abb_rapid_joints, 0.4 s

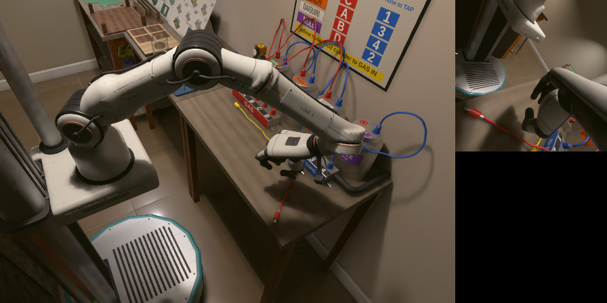R joints 34 53 71 -119 -116 52, 543 -232 108, 8 18 -98, -55 83 10, 13, tips 24 42 154, 24 91 157, 9 62 105, -14 57 94, -30 56 84. Torso joints 595. Base. Camera 69 -696 866, 36 59 -72, 87 -50 2
MoveAbsJ [34.3,52.6,71.1,-118.8,-116.4,52.0], vmax, fine, tool0;
g_MoveTo 13.0;
Set_thumb [23.9,42.0,154.3];
Set_index [24.5,90.9,156.5];
Set_middle [8.7,61.6,105.0];
Set_ring [-14.2,57.5,93.7];
Set_little [-30.2,55.8,84.1];
Set_torso [595.0];
Set_base [0.0,0.0,0.0];

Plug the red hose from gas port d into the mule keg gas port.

MoveAbsJ [30.5,66.4,54.5,-135.4,-122.8,71.3], vmax, fine, tool0;
g_MoveTo 12.6;
Set_thumb [24.3,42.8,154.4];
Set_index [24.3,90.6,156.4];
Set_middle [8.3,62.2,104.8];
Set_ring [-14.3,57.7,93.3];
Set_little [-30.4,55.9,83.7];
